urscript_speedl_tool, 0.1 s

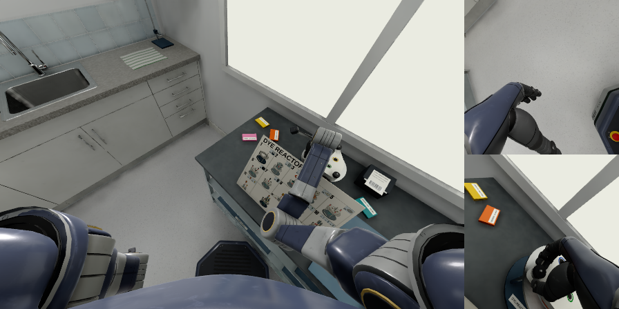R 345 589 419, 0 100 -1, 57 0 82, 26, tips 15 26 124, 23 67 125, 5 66 125, -10 41 57, -22 41 52. L -466 977 -57, 43 81 -40, 71 -57 -41, 96, tips 15 12 123, 21 -106 124, 4 -106 125, -13 -107 122, -28 -104 102. Base. Camera 1571, 0 82 57, 100 0 0

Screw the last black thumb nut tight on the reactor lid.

speedl(in_tool([-0.002, 0.003, -0.005, 0.03, 0.00, -1.98]), a=5) # right
rq_move(187) # right
set_thumb([0.000, 0.000, 0.000]) # right
set_index([0.000, 0.000, 0.000]) # right
set_middle([0.000, 0.000, 0.000]) # right
set_ring([0.001, 0.000, 0.013]) # right
set_little([0.007, -0.003, 0.014]) # right
speedl(in_tool([0.000, 0.000, 0.000, 0.00, 0.00, 0.00]), a=5) # left
rq_move(0) # left
set_thumb([0.000, 0.000, 0.000]) # left
set_index([0.000, 0.000, 0.000]) # left
set_middle([0.000, 0.000, 0.000]) # left
set_ring([0.000, 0.000, 0.000]) # left
set_little([0.000, 0.000, 0.000]) # left
set_base([0.000, 0.000, 0.00])
